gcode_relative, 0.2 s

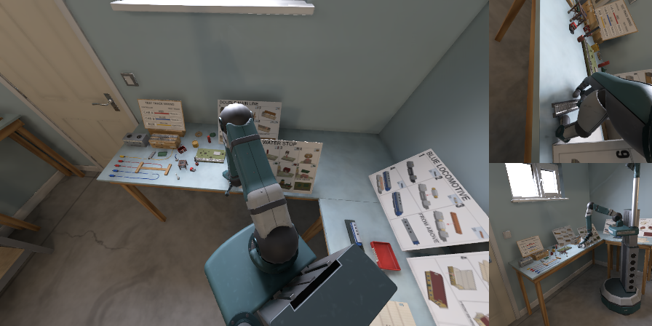R 506 -98 -3, 5 -29 -96, 99 16 0, 29, tips 16 16 107, 16 77 107, 6 44 75. Base. Camera 3 132 858, 53 -34 -78, -54 -84 0

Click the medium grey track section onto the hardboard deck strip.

G91 G1 X0.0 Y0.0 Z0.0 A0.0 B0.0 C0.0 S25.0
M100 (thumb) -0.2 5.6 0.4
M100 (index) -0.1 -4.3 0.6
